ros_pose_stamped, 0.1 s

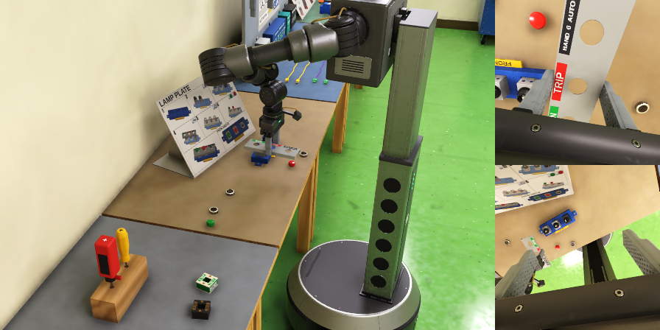R 452 -50 502, 0 0 -100, -14 -99 0, 110. L 292 234 108, 0 0 -100, 0 100 0, 58. Base. Camera -379 1968 1166, 35 -78 -52, -92 -40 0
right_pose: {position: {x: 0.4516, y: -0.0497, z: 0.5017}, orientation: {x: -0.997, y: 0.073, z: 0.000, w: 0.001}}
right_gripper: {position: 0.1100}
left_pose: {position: {x: 0.2923, y: 0.2335, z: 0.1083}, orientation: {x: 0.001, y: 1.000, z: 0.001, w: 0.000}}
left_gripper: {position: 0.0577}
base: {forward: 0.0000, left: 0.0000, turn_left: 0.000}

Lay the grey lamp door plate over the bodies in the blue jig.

right_pose: {position: {x: 0.4517, y: -0.0505, z: 0.5018}, orientation: {x: -0.997, y: 0.073, z: 0.000, w: 0.001}}
left_pose: {position: {x: 0.2940, y: 0.1889, z: 0.1093}, orientation: {x: -0.247, y: 0.969, z: 0.001, w: 0.000}}
left_gripper: {position: 0.0477}
base: {forward: 0.0002, left: 0.0000, turn_left: 0.000}
